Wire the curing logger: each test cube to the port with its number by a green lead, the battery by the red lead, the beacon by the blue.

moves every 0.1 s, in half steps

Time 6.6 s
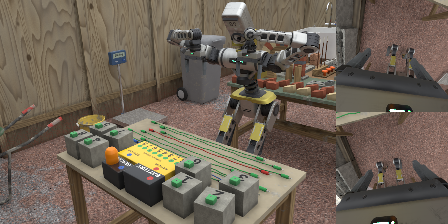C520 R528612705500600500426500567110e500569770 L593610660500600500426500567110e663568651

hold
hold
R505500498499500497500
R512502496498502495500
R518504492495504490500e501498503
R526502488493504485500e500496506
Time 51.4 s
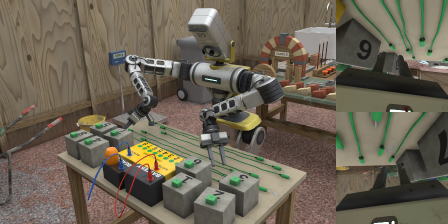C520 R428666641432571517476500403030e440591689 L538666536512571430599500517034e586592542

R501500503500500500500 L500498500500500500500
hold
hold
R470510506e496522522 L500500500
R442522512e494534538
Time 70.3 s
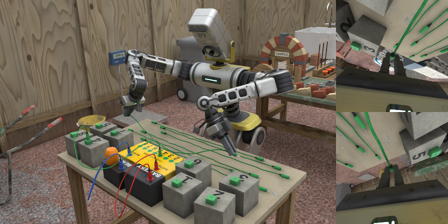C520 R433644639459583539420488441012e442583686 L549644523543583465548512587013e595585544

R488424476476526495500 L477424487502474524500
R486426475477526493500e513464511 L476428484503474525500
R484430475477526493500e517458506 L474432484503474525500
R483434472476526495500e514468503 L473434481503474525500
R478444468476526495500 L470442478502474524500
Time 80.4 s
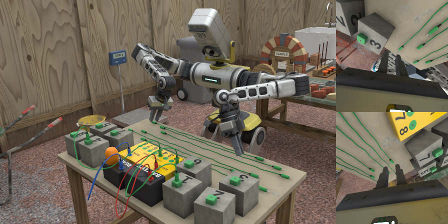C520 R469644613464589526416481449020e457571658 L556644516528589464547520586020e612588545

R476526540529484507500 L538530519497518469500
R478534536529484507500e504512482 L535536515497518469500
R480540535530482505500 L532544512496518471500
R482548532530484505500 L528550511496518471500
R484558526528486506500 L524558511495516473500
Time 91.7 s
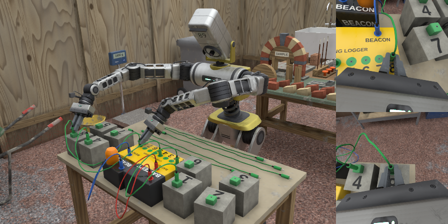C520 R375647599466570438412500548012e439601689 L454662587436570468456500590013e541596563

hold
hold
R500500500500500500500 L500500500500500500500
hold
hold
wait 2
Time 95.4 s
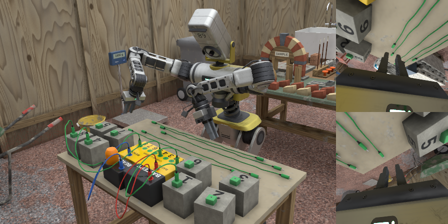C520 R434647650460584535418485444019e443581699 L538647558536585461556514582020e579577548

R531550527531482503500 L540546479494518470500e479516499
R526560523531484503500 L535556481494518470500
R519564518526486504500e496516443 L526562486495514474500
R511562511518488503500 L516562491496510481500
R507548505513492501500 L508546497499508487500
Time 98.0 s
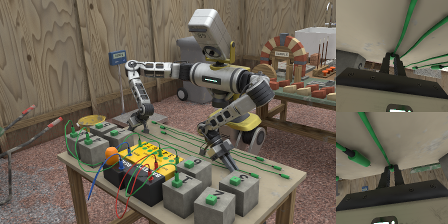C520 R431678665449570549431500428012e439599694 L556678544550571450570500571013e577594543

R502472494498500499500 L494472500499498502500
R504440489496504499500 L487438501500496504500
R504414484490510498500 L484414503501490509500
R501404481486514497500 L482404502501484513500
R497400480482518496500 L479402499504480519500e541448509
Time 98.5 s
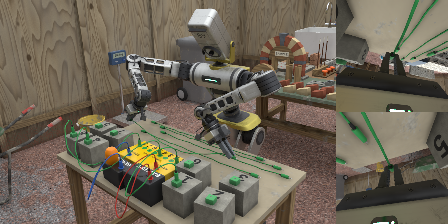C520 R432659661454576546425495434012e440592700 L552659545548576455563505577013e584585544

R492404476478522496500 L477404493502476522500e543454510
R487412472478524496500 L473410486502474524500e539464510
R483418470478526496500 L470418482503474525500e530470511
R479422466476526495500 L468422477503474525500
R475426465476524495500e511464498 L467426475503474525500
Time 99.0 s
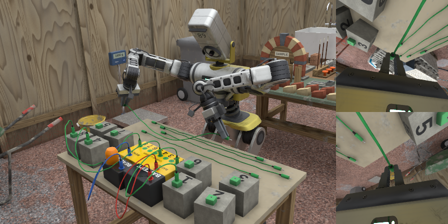C520 R428635653468587537412487455012e443584704 L544635540538587469540515590013e593575547

R474432462476524495500e514458492 L465432474503472525500
R470434461475526497500e511468489 L462436471503472525500
R465442457475526497500e506478479 L457442467502474524500
R463452452476524495500 L455450461502474524500
R458460448476524495500 L449460455503474525500
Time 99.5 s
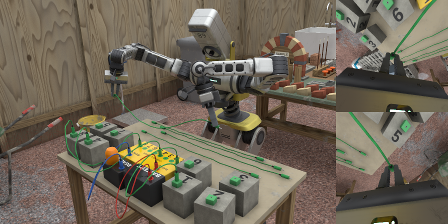C520 R419619641480595522403484481012e445576699 L533619531523595480511518598013e592571549

R453468444475524497500 L444468451503474525500
R449478438475524497500 L440478450502474524500
R448486433475524497500 L438486444501474526500e456502503
R451494426474524496500 L438492438501474526500e454506504
R458498418474524496500 L441496435501474526500e450514502
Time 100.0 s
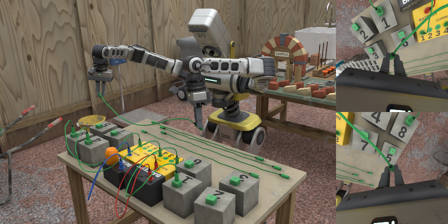C520 R405614622487599503401487508012e445576684 L516614515504599486482514597013e581572550

R484502406475524497500 L453504433502476524500e459520502
R511506397477522498500 L470508433502478524500e471520498
R536508398481516499500 L489508438500482522500
R551508404484512498500 L502508445500486517500
R561508412485510499500 L509508452499488515500
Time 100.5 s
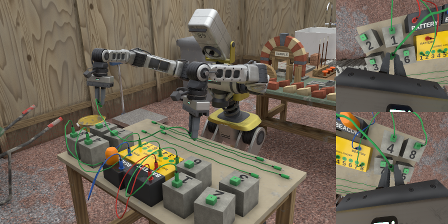C520 R413616595489598487404493526012e449578667 L511616499487598487463508593013e573578549

R566510416487510499500 L516510459498490512500
R572510418489508500500e520498465 L521510461498492510500
R575510421489506500500e521496461 L522510464498494510500
R575510426489506500500e521498461 L525510467499494508500
R576510428492504499500e526500459 L527510468499494508500
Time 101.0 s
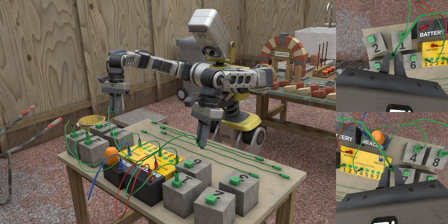C520 R433619574487597478406495534012e454578656 L517619489479597484456505590013e578581547

R578510429492504499500e530500456 L525510467499494508500
R581510428489504500500e531502458 L525510467498496510500
R581512432489504502500e531502456 L524510466498496510500
R582512435489504502500e534502461 L522510464498494512500
R585514438487504501500e533500463 L520510463495494513500
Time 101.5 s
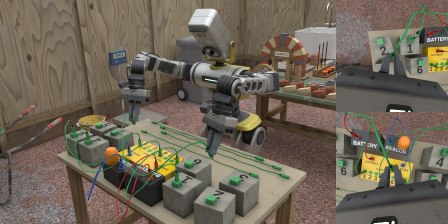C520 R455622555486594469407498538012e463579644 L524621479471594481451502587013e583584545

R588514443486504503500e533500470 L519510462495496513500
R592516454483504506500e525496479 L513508460494496517500
R594518465478504507500e516488491 L505508459490496520500
R594522489473502509500e505476510 L493508457486498525500
R588532512470500512500 L481508459483500528500
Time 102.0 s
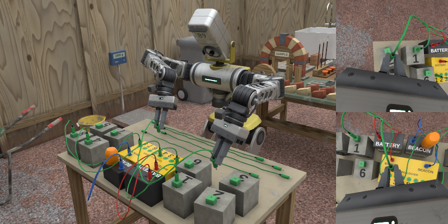C520 R481628546478584451409499541012e470576640 L525624468454584472449500586013e588589543

R568554519470500512500 L481518465483500528500
R552572515475500510500 L484528475486500527500
R529580507483500506500 L490536486488500519500
R510578502488500504500e503526482 L496540494493500512500
R500564500492500503500 L498540499495500507500
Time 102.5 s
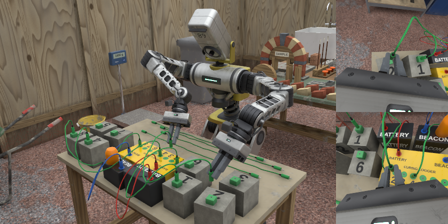C520 R490647549472572436408500540012e470577639 L522633463440571464448500586013e596597541

R498548499495500502500 L500538500
R500528500 L500522500
hold
L502500501
hold
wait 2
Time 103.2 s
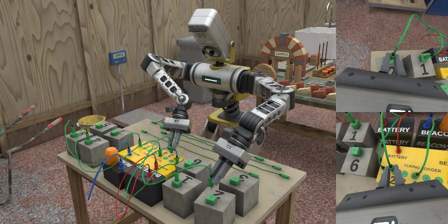C520 R490652549472571435408500540012e470581638 L522637463440571463448500586013e598600541

R497514501 L499514502
R496528500500502500500 L501528503501502503500
R497530501 L500530500
R500524500 L500522500500500500500
R500516500 L499514502
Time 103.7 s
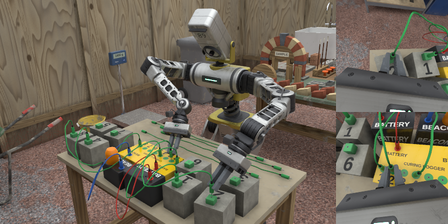C520 R490658549471571436409500541012e469585636 L522642463439570464449499586013e598603541

R500510500e503502497 L500512500
R499508497e505498498 L499510497e496496500
R497508497 L496508499
R498510499 L498510499
R498514499 L500516500
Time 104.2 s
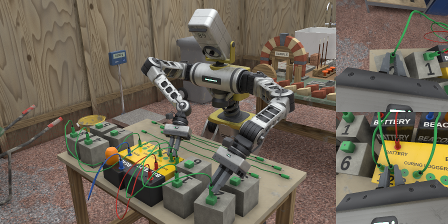C520 R490659549471571435409500541012e470585636 L522644463439570464449500586013e598603541

R500524500503500499500 L501524503
R499530502 L501530503503500497500
R499536502504500500500 L501538503
R499538502507500498500 L501542503505502493500
R499536502 L501536503
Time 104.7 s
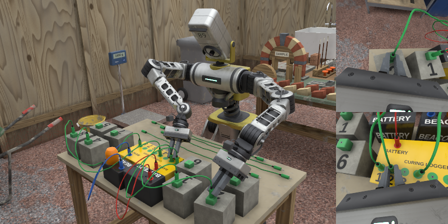C520 R490662549471570435409500541012e470588635 L522647463438569463448500586013e598604541

R499534502 L501534503
R499522502 L501522503
R497508501505500498500 L500508500504500495500
R498506499 L500506500503500497500
hold
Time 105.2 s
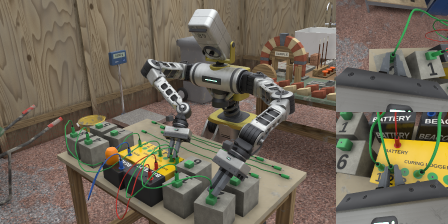C520 R490662549471571435409500541012e469587635 L522647463439570463449500586013e598604541

hold
R500500500500500500500 L500502500500500500500
hold
hold
hold
L500500500
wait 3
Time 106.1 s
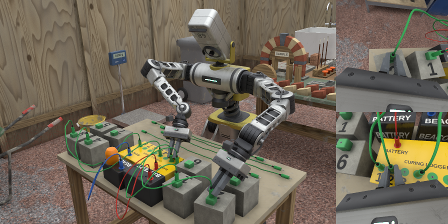C520 R490662549471571436409500541012e469587635 L522647463439570463449500586013e598604541

R500500500500500500510 L500500500500500500510
R500500500500500500507 L500500500500500500507
hold
hold
R502496505500500500495 L506496502500500500496
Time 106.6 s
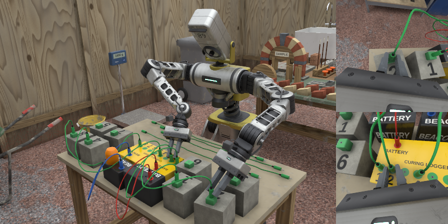C520 R490662549471571436409500541019e469587635 L522647463439570463449500586020e598604541

R510478523504498500500 L523476513501502496500
R516456542508496501505 L541456526501506492504
R520442555514492503500 L551442534497510484500
R518442560522488504500 L550444538496514477500
R506452564528484506500e493442542 L541460545495518473500
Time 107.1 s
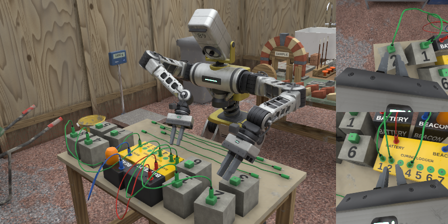C520 R494650560474577442407495535019e467576642 L532635470445576466455507589020e609598543

R490466567529482507500e487454544 L534480551496520471500
R480474569530482505500e480466548 L526492555497520469500
R475480572530484505500e477474549 L523496558497518469500
R470482574532484506500 L520498561496518471500
R468482573532482506500 L522502562496518471500
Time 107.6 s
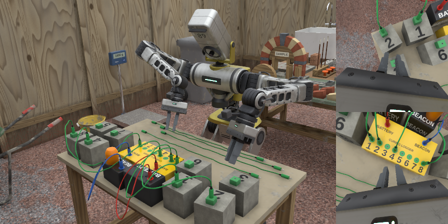C520 R489643580477589461403482516019e462567655 L540632485462588471476520595020e616594546

R468484573530482505500 L522506562497518469500e512486507
R468488573530484505500 L520506561497518469500e507486505
R469490572530484505500 L520506561496518471500e507490505
R469494570530484505500 L520510559498518471500
R470496568530484505500 L521510557499518470500
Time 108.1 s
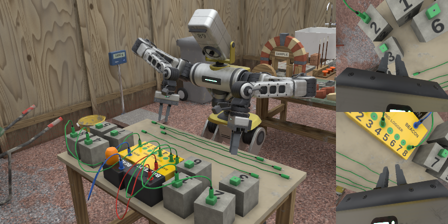C520 R480639600477596483403476494019e456565667 L545634502484595473499528596020e619591547

R471498566531482508500e493494525 L521512557497520469500
R471502566531482508500e496492522 L522514555497520469500
R473504565530484505500 L524514554496518471500
R474506563530484505500 L523516553496518471500
R475508559529484507500 L523518553497518469500
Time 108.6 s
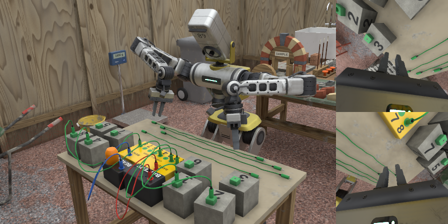C520 R472640618473596507408476470019e454565674 L552637518507595470525528593020e619590547

R478512558529484507500 L523520552497518469500
R478516558530484505500 L524520550497518469500
R479518556530484505500e499502504 L524522550497518469500e482490496
R479520554530482505500e500502500 L524524550496518471500e479490494
R480524552529482507500e496506494 L523528547496518471500e474494495
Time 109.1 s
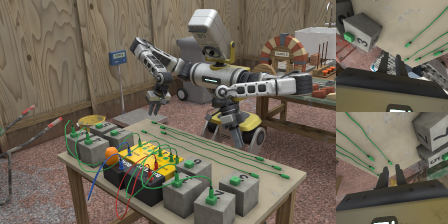C520 R466644633465589528415482450019e453566675 L558643532528589463548521585020e614588546

R481530551529484507500e496512488 L522534543499518470500e467496490
R482538547530484505500e494516481 L521540540499518470500
R484544543528484504500 L520546538496518471500
R486552537528484506500 L516556532495516473500
R489558528524486505500 L512560524497514475500
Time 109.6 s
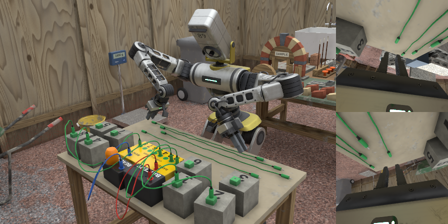C520 R461655646454577545425494434019e451572669 L564655542544577454566507575020e603589543

R494558517518488503500 L507560515499512480500
R496550509514492503500 L503552508499508487500
R499528504508496501500 L501530503500504494500
L500508500501502498500
hold
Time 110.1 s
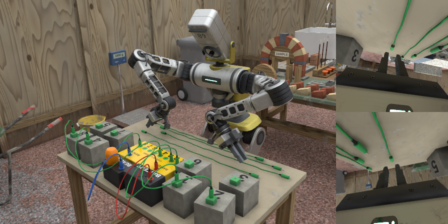C520 R460665649450570550430501429019e451579661 L565666545549571450571500570020e594594542

hold
R479512522e480514529 L523510479
R460524543497500501500e464530557 L543522459
R458532544e462544561 L543532459
R468538535e473542543 L532536467
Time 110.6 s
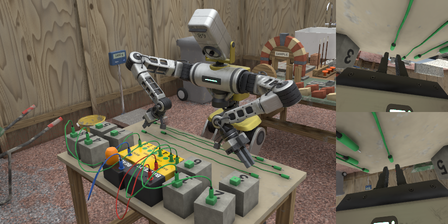C520 R454670655450571549430499429019e445585671 L572670538549571450571500570020e603596542

R480538518e484534520 L518538481
R493534506e490534505 L509536493
R500526500e494534500 L501526498
R500518500e495526502 L500518500
R500508500
